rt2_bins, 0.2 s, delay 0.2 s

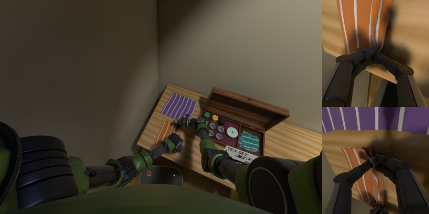R 500 -107 26, 14 40 -91, -30 -86 -42, 1, tips 0 -13 144, 12 6 145, -12 6 145. L 319 -43 25, 14 40 -91, -30 -85 -43, 0, tips 0 7 144, 12 -9 146, -12 -7 145. Base. Head 3 60. Camera 100 2 1030, 49 3 -87, 5 -100 0

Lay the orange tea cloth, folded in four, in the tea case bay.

0 128 128 128 128 128 128 230 128 126 128 128 128 128 128 128 128 128 127 128 128 128 128 228 128 128 128 128 127 128 128 126 128 128 128 128 128 128
